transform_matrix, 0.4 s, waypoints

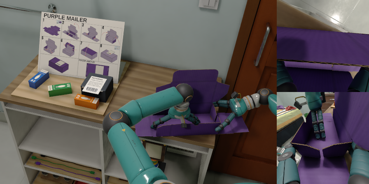R 631 -28 43, -13 91 -41, 99 14 -1, 126, tips 0 -79 144, 12 74 147, -12 66 145. L 605 128 -3, 18 0 -98, -12 99 -2, 126, tips 0 102 125, 12 -102 129, -12 -102 129. Base. Camera -350 329 995, 76 -2 -64, 0 -100 4
right matrix: -0.048 0.991 -0.128 0.631 0.402 0.137 0.905 -0.028 0.914 -0.008 -0.405 0.043; gripper: 0.126; thumb: 0.000 -0.079 0.144; index: 0.012 0.074 0.147; middle: -0.012 0.066 0.145
left matrix: -0.977 -0.119 0.177 0.605 -0.120 0.993 0.002 0.128 -0.176 -0.020 -0.984 -0.003; gripper: 0.126; thumb: 0.000 0.102 0.125; index: 0.012 -0.102 0.129; middle: -0.012 -0.102 0.129
base: 0.000 0.000 0.000

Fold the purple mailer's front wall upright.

right matrix: -0.087 0.974 -0.211 0.634 0.395 0.228 0.890 -0.012 0.915 -0.006 -0.404 0.041; gripper: 0.117; thumb: 0.000 -0.074 0.146; index: 0.012 0.073 0.147; middle: -0.012 0.059 0.147
left matrix: -0.961 -0.220 0.167 0.592 -0.218 0.975 0.034 0.139 -0.171 -0.004 -0.985 -0.010; thumb: 0.000 0.100 0.128; index: 0.012 -0.099 0.131; middle: -0.012 -0.102 0.128
